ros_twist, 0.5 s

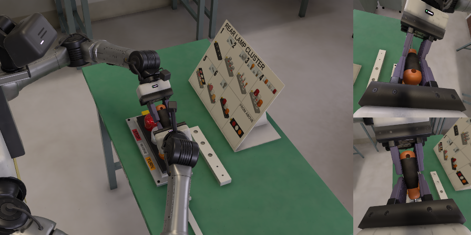R 518 -45 1068, 16 91 -38, 98 -11 14, 29. L 520 -7 1082, -1 -82 -58, -100 1 0, 31. Base. Camera 171 -854 1979, 30 65 -70, 91 -41 1

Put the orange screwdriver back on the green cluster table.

right_twist: {linear: {x: 0.000, y: 0.000, z: 0.000}, angular: {x: 0.00, y: 0.00, z: 0.00}}
right_gripper: {position: 0.012}
left_twist: {linear: {x: 0.001, y: 0.000, z: 0.000}, angular: {x: 0.00, y: 0.00, z: 0.00}}
left_gripper: {position: 0.054}
cmd_vel: {linear: {x: 0.000, y: 0.000}, angular: {z: 0.000}}
